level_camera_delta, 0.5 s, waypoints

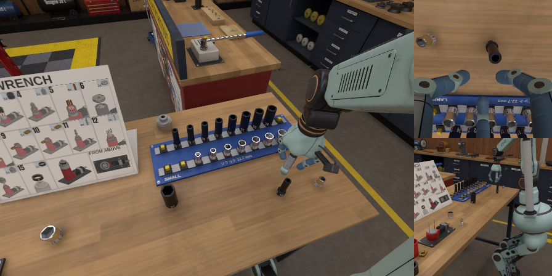R 234 471 311, 0 100 2, -98 0 19, 42, tips 0 -29 147, 25 14 146, -25 14 146. Base. Camera 565, 0 75 66, 100 0 0

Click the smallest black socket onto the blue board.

R493503464499502500499t500500500i500500500m500500500 B500500500
